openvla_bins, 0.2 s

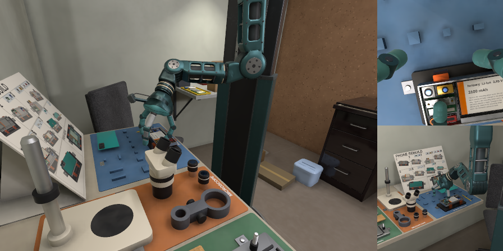R -129 39 673, -28 92 28, 18 -24 95, 82, tips 0 -50 152, 43 25 153, -41 24 151. Base. Camera 1160, 2 -92 -38

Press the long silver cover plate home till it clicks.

120 122 120 126 137 125 97 128 137 126 116 121 125 143 119 124 128 128 128
